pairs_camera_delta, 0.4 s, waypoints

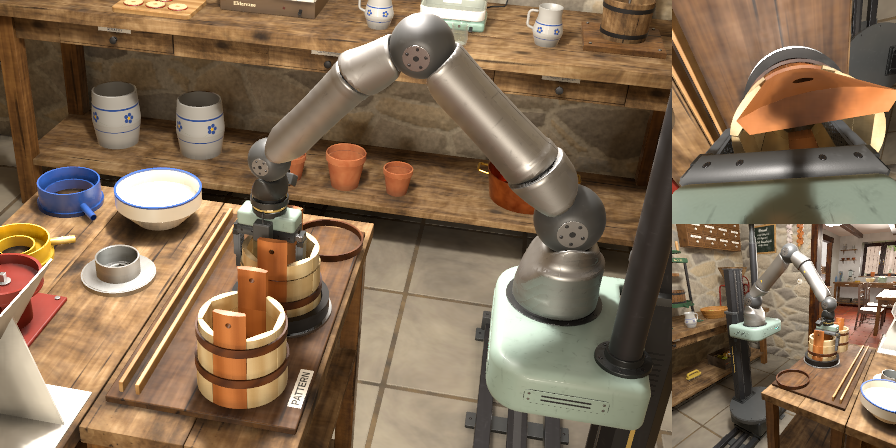R -125 79 1712, -4 86 50, 96 18 -24, 108. Base. Camera 1042, 4 -86 -50

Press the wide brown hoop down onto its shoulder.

position x=+1 y=+19 z=+11 rotation rx=+0.0 ry=+0.0 rz=+0.2 | base forward=+0 left=+0 turn_left=+0.0
